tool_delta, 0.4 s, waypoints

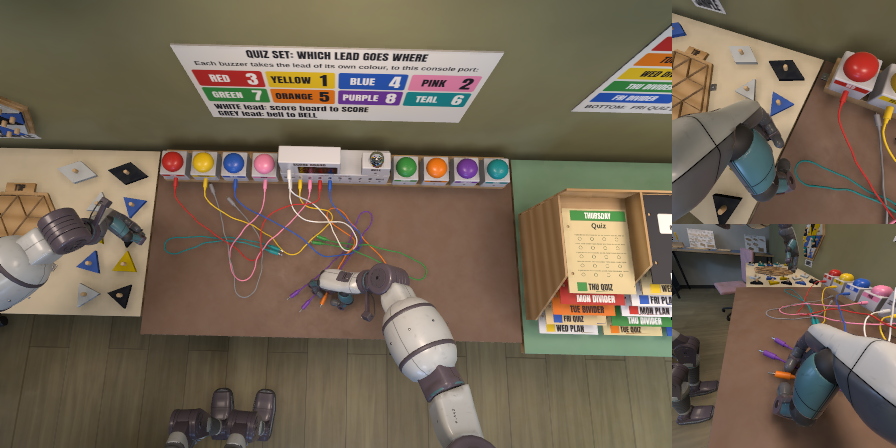R -19 1231 42, -23 90 -38, -85 0 52, 10, tips 24 37 133, 26 80 136, 9 54 93. L -551 1150 222, 53 82 -19, 63 -54 -57, 10, tips 24 -36 133, 26 -80 135, 9 -54 93. Base. Camera 1236, 1 98 22, 100 -1 0

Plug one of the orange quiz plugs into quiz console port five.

R496495509500500500501t500500500i500500500m500500500 L500500500500500500499t500500500i500499500m500500500
